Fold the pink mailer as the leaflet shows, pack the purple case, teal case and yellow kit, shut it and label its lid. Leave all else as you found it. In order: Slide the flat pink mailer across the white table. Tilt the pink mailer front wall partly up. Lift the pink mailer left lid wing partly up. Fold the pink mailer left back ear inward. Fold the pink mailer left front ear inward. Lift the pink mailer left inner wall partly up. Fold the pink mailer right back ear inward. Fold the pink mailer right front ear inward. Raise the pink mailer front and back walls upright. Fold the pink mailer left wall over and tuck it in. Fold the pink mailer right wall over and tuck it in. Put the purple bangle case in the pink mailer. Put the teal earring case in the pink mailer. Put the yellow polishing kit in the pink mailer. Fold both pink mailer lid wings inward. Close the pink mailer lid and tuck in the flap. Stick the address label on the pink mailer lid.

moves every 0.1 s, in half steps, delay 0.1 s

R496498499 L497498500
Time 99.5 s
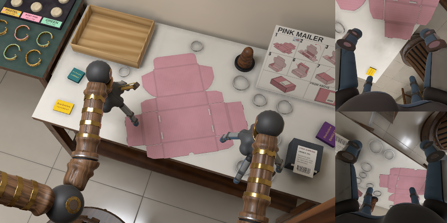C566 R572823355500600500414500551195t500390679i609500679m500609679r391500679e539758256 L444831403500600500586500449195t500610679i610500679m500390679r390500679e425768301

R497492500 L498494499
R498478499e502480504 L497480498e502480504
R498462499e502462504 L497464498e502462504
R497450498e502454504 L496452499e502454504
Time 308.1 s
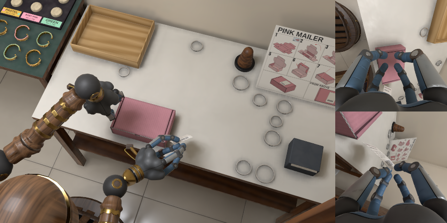C566 R508833365576527559552420470015t500490680i524501679m500525679r488503679e439793223 L440830408506597523457482589033t500526679i527500679m500474679r473500679e354801341

R510498513500494500500 L501500499500494500500 B501516484
R508498514500494500500 L500500500500494500500 B501517484
R508498514500494500500 L500498500500494500500 B501517484
R509498514500494500500 L500498500500494500500 B501516484
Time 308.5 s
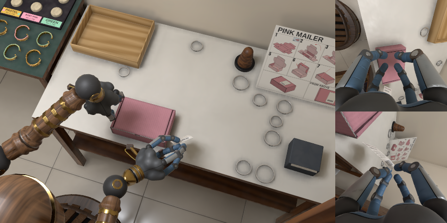C566 R508833365576528559552420470015t500490680i524501679m500525679r488503679e431794224 L441830408506597523458482589033t500526679i527500679m500474679r473500679e352801345

R509498514500494500500 L500498500500494500500 B501516484
R510498512500492500500 L501498499501494499500 B501516485
R509498511500492500500 L500498500501494499500 B501516485
R506498511500494500500 L497498500500494500500 B501515486
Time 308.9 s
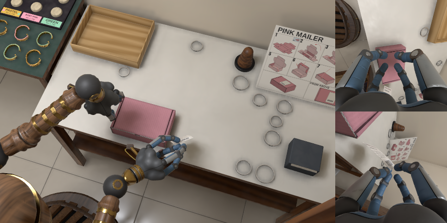C566 R508833365576528559552420471015t500490680i524501679m500525679r488503679e424794226 L441830407506597523458482589033t500526679i527500679m500474679r473500679e349801349

R508498512500496500500 L498498499500494500500 B501514487
R508498512500496500500 L500498500500496500500 B501513487
R508498509500494500500 L501498498500496500500 B501512488
R505498507 L500498500498496499500 B501511489
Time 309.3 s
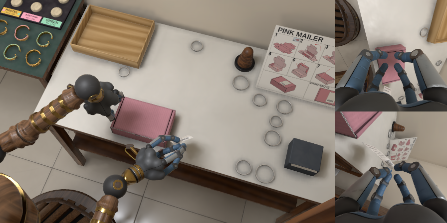C566 R508833365576528559552420471015t500490680i524501679m500525679r488503679e419795228 L441830407506597523458482589033t500526679i527500679m500474679r473500679e348800353

R505498507501496498500 L498500499500496500500 B501510490
R504496508 L498500499500496500500 B501509491
R502496507500496500500 B500508493
R501498506 L497498500500498500500 B500506495
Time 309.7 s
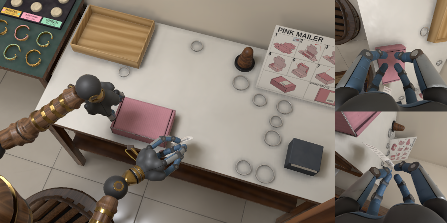C566 R508833365576528559552420470015t500490680i524501679m500525679r488503679e415795229 L441830407506597523458482589033t500526679i527500679m500474679r473500679e347800355

R500498503 B500505496
L498498499500498500500 B500503497
B500502498
hold
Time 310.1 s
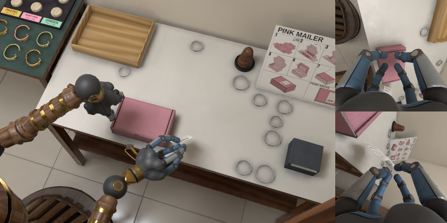C566 R508833365576528559552420470015t500490680i524501679m500525679r488503679e414795229 L441830407506597523458482589033t500526679i527500679m500474679r473500679e346800356

hold
R497498500
hold
hold
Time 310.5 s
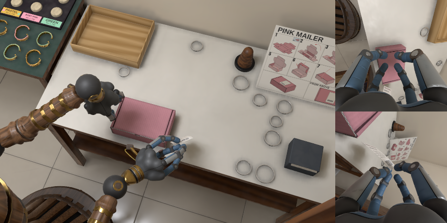C566 R508833365576528558552420470015t500490680i524501679m500525679r488503679e414795229 L441830407506597523458482589033t500526679i527500679m500474679r473500679e346800356

R484472511504512501500 L528490519497514500500
R471450523509522502500 L559484539496528502500
R455464537512526501500 L570480547494532501500
R447490545512526501500 L571482545494532501500
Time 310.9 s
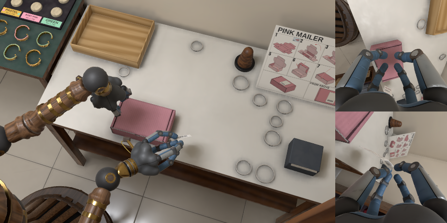C566 R502826370584525548548423457015t500490680i524501679m500525679r488503679e410798236 L453828415508598518476485596033t500526679i527500679m500474679r473500679e356795362

R440502550510526500500 L573486539496526502500
R439506549510526500500 L576492532497520500500
R440508547510524500500 L578502523498512499500
R440508548512524501500 L581510515500506497500
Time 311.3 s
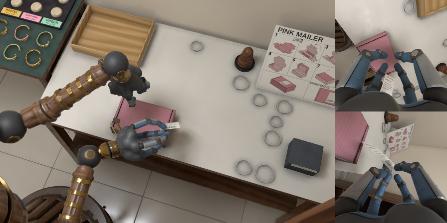C566 R489828380592522533538427443015t500490680i524501679m500525679r488503679e408803252 L471828422508599514489487598033t500526679i527500679m500474679r473500679e371785370

R441508549510524503500 L582514511
R441508549509524502500 L574514510
R441508549509524502500 L545508506
R440508550510524503500
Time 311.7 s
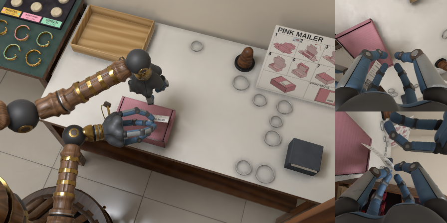C566 R479830389596521520529432433015t500490680i524501679m500525679r488503679e409807271 L484830424509599514489487599033t500526679i527500679m500474679r473500679e382775373

R439506549509524502500
R444506545509524502500 L497498498
R465504527
R488500509
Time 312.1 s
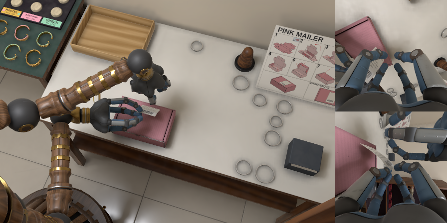C566 R468831398598521506519436425015t500490680i524501679m500525679r488503679e410806290 L484830424510598514489487599033t500526679i527500679m500474679r473500679e382776373

hold
hold
hold
hold
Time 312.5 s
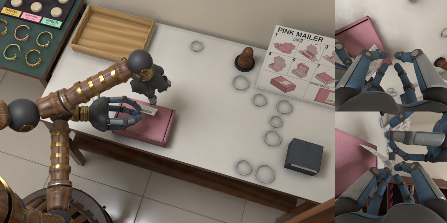C566 R468831398597521507519436425015t500490680i524501679m500525679r488503679e410806290 L484830423510598515489487599033t500526679i527500679m500474679r473500679e382776373

R497500500500502500500
hold
R498498499
hold
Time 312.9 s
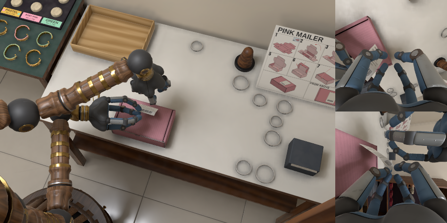C566 R468831398598521506518436425015t500490680i524501679m500525679r488503679e410806290 L484830424510598514489487599033t500526679i527500679m500474679r473500679e382776373

R498502499501500498500
R496518499503502492500
R492530497501504488500
R491534488490504493500
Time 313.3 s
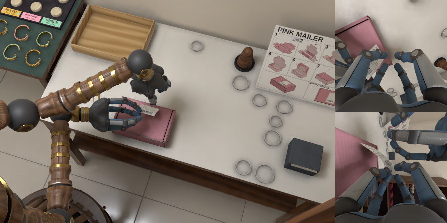C566 R468836397599516504514435425015t500490680i524501679m500525679r488503679e410806292 L484830424510598515489487599033t500526679i527500679m500474679r473500679e382776373

R493532480480502503500 L497502498
R493530480474500508500 L497518488499500502500
R493526482471500509500 L498534479496500505500
R496522492470500510500 L499540477495500504500
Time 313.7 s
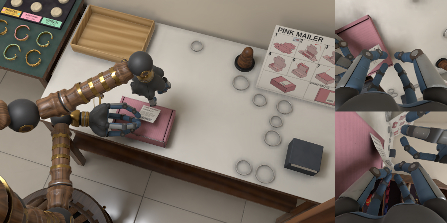C566 R467842393598520501516424437015t500490680i524501679m500525679r488503679e410806292 L484835421508599513489488599033t500526679i527500679m500474679r473500679e382776373

R497518500473500510500 L498540479495500504500e509494492
L497542480495500504500
R498502499496500502500 L499534482496500502500
L497516488
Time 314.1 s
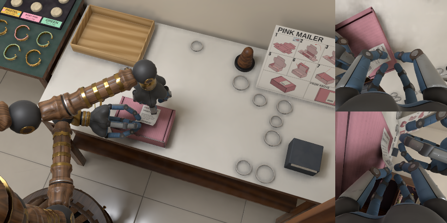C566 R467845394597525498520418447015t500490680i524501679m500525679r488503679e410806294 L484844417505599509490491599033t500526679i527500679m500474679r473500679e383775371

L496502495
hold
hold
R497498500
